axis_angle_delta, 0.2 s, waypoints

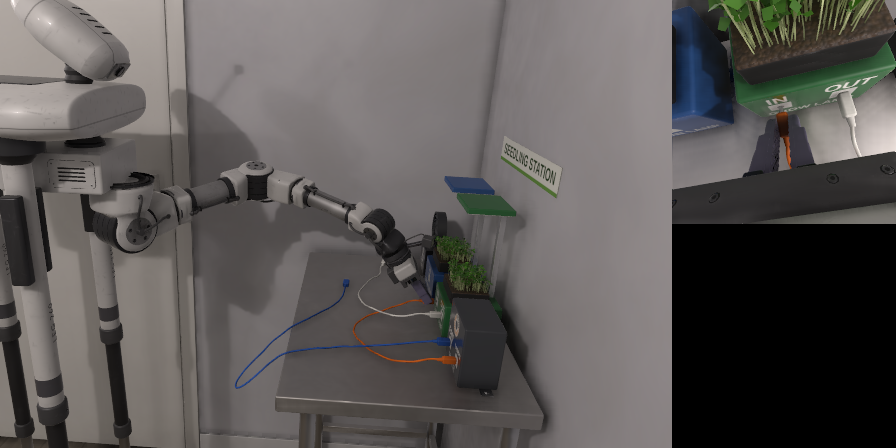R 940 64 50, 60 -4 -80, -7 -100 1, 12. Camera 657 -1081 612, 4 95 -32, 100 -2 5

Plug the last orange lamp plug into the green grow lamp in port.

position: 1.1 0.0 -0.1; rotation: 0.10 -0.99 -0.02 0.2; gripper: 0.0
